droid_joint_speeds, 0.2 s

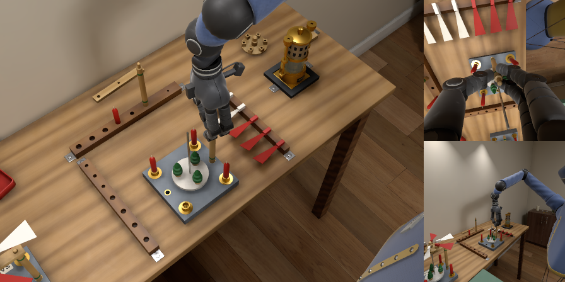R joints 130 21 -115 115 -63 34 26, 624 -4 1015, -8 4 -100, -92 39 9, 0, tips 0 -11 177, 15 12 178, -15 11 178. Torso joints 553. Base. Camera 192 506 1972, 35 -42 -84, -76 -64 0

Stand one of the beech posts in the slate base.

[0.00, 0.00, 0.00, 0.00, 0.00, 0.00, 0.00, 0.96, 0.000, -0.046, 0.008, 0.000, 0.036, 0.005, 0.000, 0.044, 0.005, 0.000, 0.000, 0.000, 0.00]
